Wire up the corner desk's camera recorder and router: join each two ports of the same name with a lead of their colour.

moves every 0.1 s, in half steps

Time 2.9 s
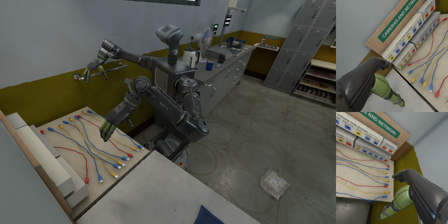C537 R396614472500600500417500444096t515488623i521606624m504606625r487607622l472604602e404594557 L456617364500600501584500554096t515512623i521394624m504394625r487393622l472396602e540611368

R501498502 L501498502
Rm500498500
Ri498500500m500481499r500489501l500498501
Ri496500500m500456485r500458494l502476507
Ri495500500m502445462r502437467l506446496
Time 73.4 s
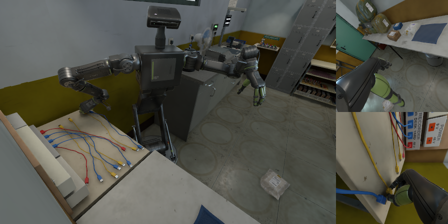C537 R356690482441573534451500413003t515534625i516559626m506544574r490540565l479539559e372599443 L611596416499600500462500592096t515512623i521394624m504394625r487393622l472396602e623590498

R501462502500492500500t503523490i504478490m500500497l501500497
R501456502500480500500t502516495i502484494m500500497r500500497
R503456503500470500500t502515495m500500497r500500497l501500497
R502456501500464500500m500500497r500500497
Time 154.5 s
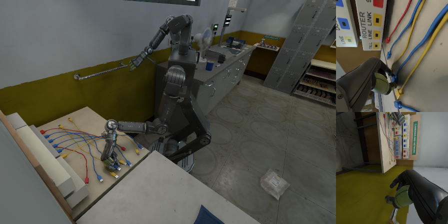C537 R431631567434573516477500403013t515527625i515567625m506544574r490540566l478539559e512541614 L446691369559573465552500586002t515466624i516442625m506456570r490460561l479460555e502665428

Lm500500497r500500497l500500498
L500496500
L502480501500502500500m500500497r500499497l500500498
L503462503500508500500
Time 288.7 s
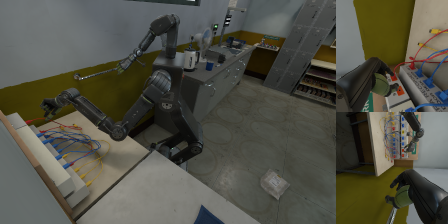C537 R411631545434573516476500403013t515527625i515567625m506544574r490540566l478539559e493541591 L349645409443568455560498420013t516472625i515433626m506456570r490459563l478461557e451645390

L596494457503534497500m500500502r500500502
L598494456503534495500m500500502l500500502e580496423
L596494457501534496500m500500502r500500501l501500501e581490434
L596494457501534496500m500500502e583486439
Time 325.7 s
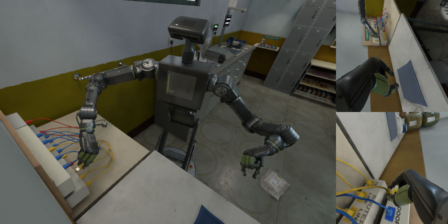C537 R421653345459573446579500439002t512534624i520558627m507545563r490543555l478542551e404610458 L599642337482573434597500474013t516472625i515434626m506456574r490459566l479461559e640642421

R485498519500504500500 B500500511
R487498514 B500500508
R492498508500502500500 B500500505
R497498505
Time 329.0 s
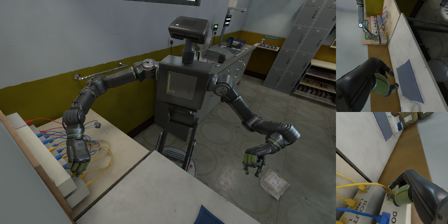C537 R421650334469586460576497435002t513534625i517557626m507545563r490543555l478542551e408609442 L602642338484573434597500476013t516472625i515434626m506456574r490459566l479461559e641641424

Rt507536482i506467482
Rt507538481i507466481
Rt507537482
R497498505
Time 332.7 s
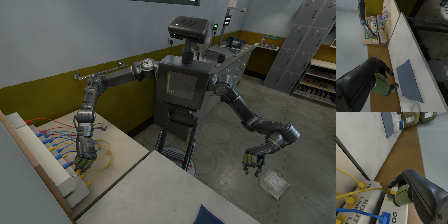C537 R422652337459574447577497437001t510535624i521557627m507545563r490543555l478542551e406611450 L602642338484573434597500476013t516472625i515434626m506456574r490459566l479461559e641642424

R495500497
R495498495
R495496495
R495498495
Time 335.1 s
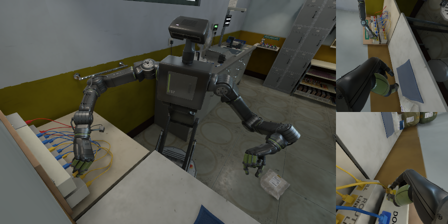C537 R421652335460574447578497437002t513534625i516558626m507545563r490543555l478542551e406610449 L602642338484573434597500476013t516472625i515434626m506456574r490459566l479461559e641642424

Rt507534484i507467483
Rt507536482i507464480
hold
R496498501500504500500t507537481i507463479
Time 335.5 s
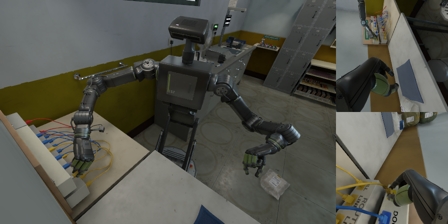C537 R420652335460574447578497437002t512535624i516558626m507545563r490543555l478542551e406610449 L602642338484573434597500476013t516472625i515434626m506456574r490459566l479461559e641642424

R497496497502508499500
R496496493504506501500
R492496494506496507500
R486496494507488510500
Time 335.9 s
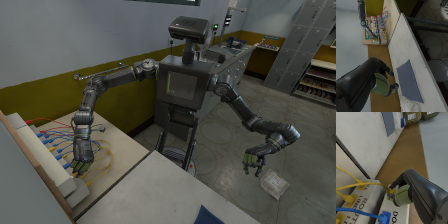C537 R421652334458576450577500436001t513535624i517558626m507545563r490543555l478542551e407610447 L602642338484573434597500476013t516472625i515434626m506456574r490459566l479461559e641642424

R483496492507486510500
R478496489510484512500
R473498485511480516500t504536482
R470498483508484514500t504536482i507461478
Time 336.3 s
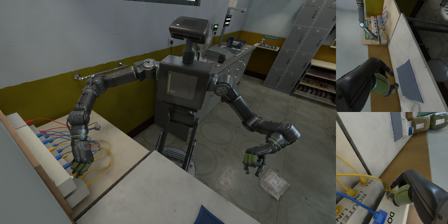C537 R420652334459576450584512448001t518536624i517559627m507545563r490543555l478542551e408608443 L603642339484573434597500476013t516472625i515434626m506456574r490459566l479461559e641641424

R470498483
R470500481
R472502481
R477502484493510498500
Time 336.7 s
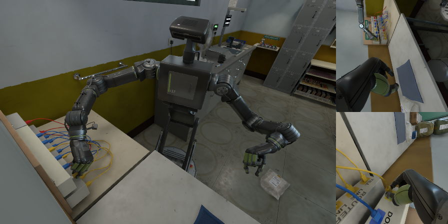C537 R420652333459576450586515451001t520537624i517560627m507545563r490543555l478542551e408608441 L603642339483573433597500476013t516472625i515434626m506456574r490459566l479461559e641641424

R480502487487520491500
R481502491484526488500
R488504501484530486500
R490500503486524487500
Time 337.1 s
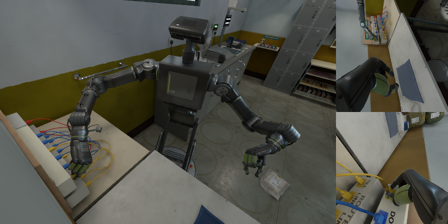C537 R420652332458576450578501437001t517537624i516560627m507545563r490543555l478542551e407610445 L602642338484573434597500476013t516472625i515434626m506456574r490459566l479461559e641641424

R490498501
hold
Rt505535482
hold
hold
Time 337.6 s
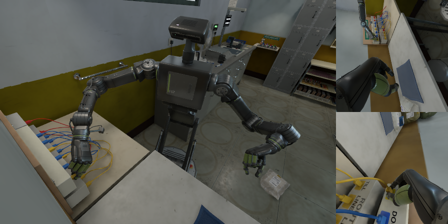C537 R420652333458576450575497434001t516536624i516560627m507545563r490543555l478542551e407611446 L602642338484573434597500476013t516472625i515434626m506456574r490459566l479461559e641642424

R494498502t502519493i503478492
R498498501t499500500i500499500
R498498501t500498500i500502500
Rt500497500i500504500
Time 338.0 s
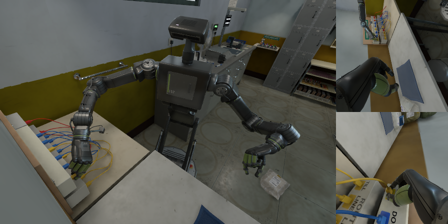C537 R420652333458576450575497433005t516534624i516562627m507545563r490543555l478542551e407611446 L602642338484573434597500476013t516472625i515434626m506456574r490459566l479461559e641642424

Rt501492500i500509499m500500502r500499502l500499501
R501498504t500492500i500508498m500497504r500498506l501497503
R508498512499496502500t500495500i500503499m500500505r500499504l500499504
R514500521499492504500t499499500m500500506r500497504l500499503
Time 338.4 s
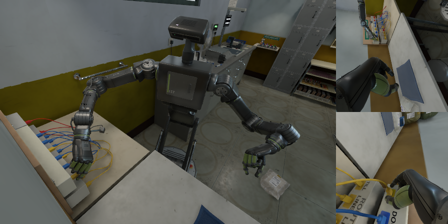C537 R420652334458575449576498435015t516526624i516569626m507544567r490542560l478540554e407611447 L602642338484573434597500476013t516472625i515434626m506456574r490459566l479461559e641642424

R517502522499490504500i499498500m500500506r500499505l500501504
R514502521499490504500i499498500m500500502l501499504
R508500512m500500502r500501503l501499504
Ri500499500m499500502r500500502
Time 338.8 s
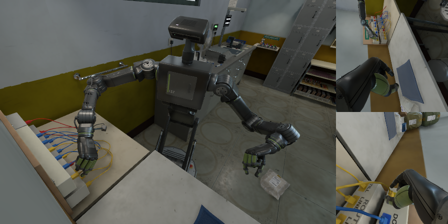C537 R423652337459573446579500439013t515527625i515567626m507543572r490541565l479539559e406610450 L602642338484573434597500476013t516472625i515434626m506456574r490459566l479461559e641642424

R501498502500498500500
Rm500500502
hold
Rt500505500i501494500
hold
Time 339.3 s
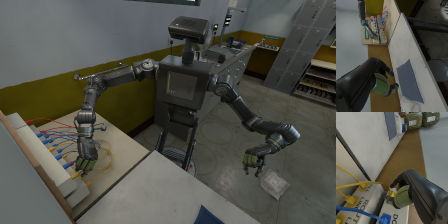C537 R423652337459573446580500440012t515528625i515566626m507543574r490540566l479539559e406610450 L602642338484573434597500476013t516472625i515434626m506456574r490459566l479461559e641642424

Rt500505500i500494500
R498498501t500505500i500494500
Rt500505500i501494500
Rt500505500i501493500
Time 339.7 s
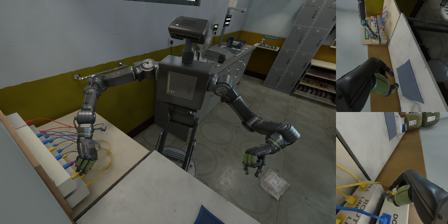C537 R423652337459573446580500440001t515534625i516558626m507543574r490540566l479539559e406610450 L602642338484573434597500476013t516472625i515434626m506456574r490459566l479461559e641642424

Rt500505500i501494500
Rt500506499i500498499
Rt500508498i501491497
R496498501t502521492i504478491m500500497r500500497l500501498
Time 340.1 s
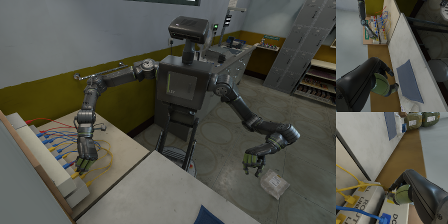C537 R423652337459573446580500440000t515536625i516554626m507543574r490540566l479539559e406610450 L602642338484573434597500476013t516472625i515434626m506456574r490459566l479461559e641642424

R492496500t503530487i506470486l501500497
R488496495t502527489i505474488m500500497r500500497l501501497
R487496491t503529487i506472486m500500497r500500497l501501497
R487496491499502502500t503532485i506469484m500500497r500500497
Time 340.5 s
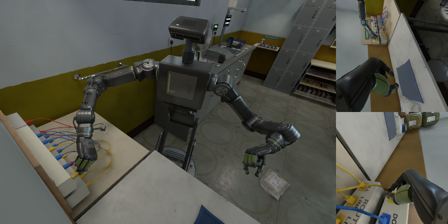C537 R423652337460574446580500440000t516536625i517552626m507543570r490540562l479540556e406610449 L602642338484573434597500476013t516472625i515434626m506456574r490459566l479461559e641642424

R488498493t503534484i507468483m500500497r500500497l500500498
Rm500500497r500500497l500500498
Rm500500497l500500498
R488498493m500500497r500501498l500501498
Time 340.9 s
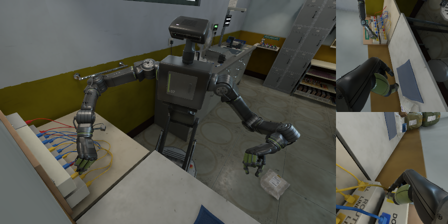C537 R423652337459574446580500439000t516537625i517552626m507543566r490540559l479540553e406610449 L602642339484573434597500476013t516472625i515434626m506456574r490459566l479461559e641642424

R483498490
R480498487m500501498r500501498l500501499
R477496486
R477498486
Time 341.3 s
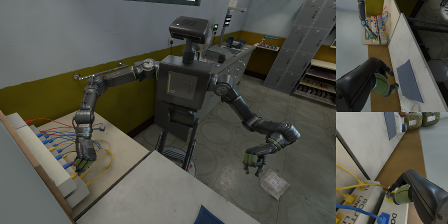C537 R422652336459574446580500440000t516537625i516552626m507544564r490541557l478541552e406610448 L602642339484573434597500476013t516472625i515434626m506456574r490459566l479461559e641642424

Rm500501499r499501499l500501499
R480502487
hold
R478502489
